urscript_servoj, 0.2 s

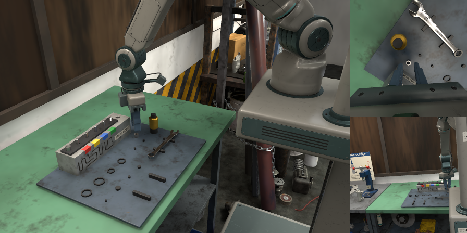R joints -44 47 -19 108 30 30 -41, 486 252 59, -1 -1 -100, -71 70 0, 25. Torso joints 591. Base. Camera -16 968 556, 40 -79 -47, -89 -45 0
servoj([-0.7603, 0.8266, -0.3262, 1.8807, 0.5203, 0.5219, -0.7216])
rq_move(197)
set_torso([0.591])
set_base([0.000, 0.000, 0.0000])

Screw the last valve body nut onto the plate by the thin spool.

servoj([-0.7662, 0.8385, -0.3323, 1.8761, 0.5358, 0.5196, -0.6888])
set_base([0.000, 0.000, -0.0002])
